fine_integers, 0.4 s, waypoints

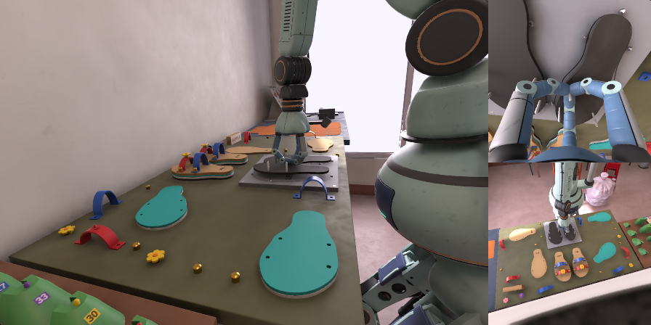R 266 -105 32, 2 4 -100, 31 95 4, 0, tips 0 -7 132, 6 4 132, -7 4 131. Base. Camera 161 571 254, 33 -90 -29, -94 -32 -8
26601,-10505,3206,4889,30915,618,0,0,-732,13176,639,396,13225,-704,379,13140,0,0,0

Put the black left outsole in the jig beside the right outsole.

26437,-10409,2712,4147,31032,622,30,0,153,12496,-627,-396,12144,400,-293,12249,0,-4,-1
